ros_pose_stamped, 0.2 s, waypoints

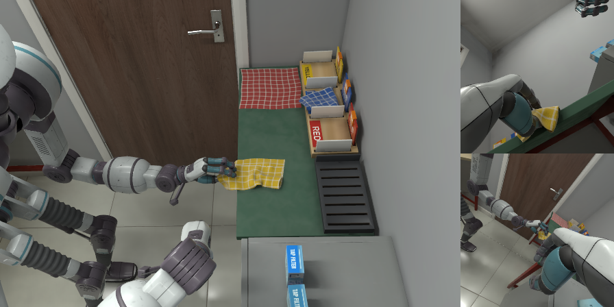R 613 -240 190, 1 0 -100, 0 100 0, 36, tips 21 30 153, 30 86 154, 6 86 155. L 668 139 14, 97 -5 -22, -22 2 -97, 4, tips 22 -46 150, 30 -69 153, 6 -72 153. Base. Camera 781 -649 1125, -8 62 -78, 100 3 -8
right_pose: {position: {x: 0.6130, y: -0.2405, z: 0.1905}, orientation: {x: 0.001, y: 1.000, z: 0.000, w: 0.003}}
right_gripper: {position: 0.0358}
right_thumb: {thumb_x: 0.0212, thumb_y: 0.0299, thumb_z: 0.1530}
right_index: {index_x: 0.0297, index_y: 0.0858, index_z: 0.1541}
right_middle: {middle_x: 0.0061, middle_y: 0.0864, middle_z: 0.1546}
left_pose: {position: {x: 0.6679, y: 0.1387, z: 0.0143}, orientation: {x: -0.537, y: 0.568, z: -0.450, w: 0.431}}
left_gripper: {position: 0.0040}
left_thumb: {thumb_x: 0.0225, thumb_y: -0.0462, thumb_z: 0.1503}
left_index: {index_x: 0.0297, index_y: -0.0693, index_z: 0.1527}
left_middle: {middle_x: 0.0057, middle_y: -0.0718, middle_z: 0.1528}
base: {forward: 0.0000, left: 0.0000, turn_left: 0.000}

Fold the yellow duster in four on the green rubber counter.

right_pose: {position: {x: 0.6125, y: -0.2411, z: 0.1912}, orientation: {x: 0.001, y: 1.000, z: 0.001, w: 0.003}}
right_gripper: {position: 0.0371}
right_thumb: {thumb_x: 0.0213, thumb_y: 0.0299, thumb_z: 0.1531}
right_index: {index_x: 0.0295, index_y: 0.0862, index_z: 0.1544}
left_pose: {position: {x: 0.6671, y: 0.1378, z: 0.0179}, orientation: {x: -0.534, y: 0.567, z: -0.454, w: 0.432}}
left_gripper: {position: 0.0080}
left_thumb: {thumb_x: 0.0215, thumb_y: -0.0421, thumb_z: 0.1523}
left_index: {index_x: 0.0297, index_y: -0.0703, index_z: 0.1535}
left_middle: {middle_x: 0.0058, middle_y: -0.0716, middle_z: 0.1532}
